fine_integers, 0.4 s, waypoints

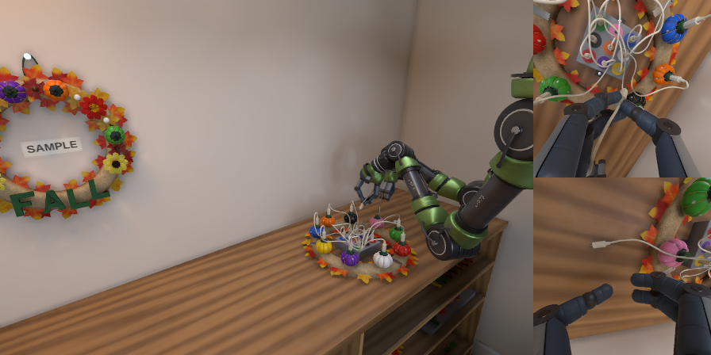R 619 -140 111, -5 28 -96, -25 93 28, 22, tips 0 -20 129, 12 19 130, -12 19 130. L 587 69 179, 17 8 -98, 93 32 18, 0, tips 0 5 144, 12 -9 147, -12 1 143. Base. Camera -62 972 630, 79 -53 -31, -56 -83 -3
61886,-14038,11073,3955,-30726,-4473,2155,0,-1986,12890,1152,1869,13032,-1152,1889,13029,58652,6855,17924,17663,24754,2488,0,0,506,14364,1151,-902,14675,-1152,69,14327,0,0,0

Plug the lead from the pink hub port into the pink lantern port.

60127,-13233,9137,4998,-31000,-552,2152,0,-1991,12884,1152,1842,13024,-1152,1900,13021,56653,14265,17612,16383,27191,-1823,0,0,-1690,13062,1151,1297,13574,-1152,1301,13640,1,13,-1
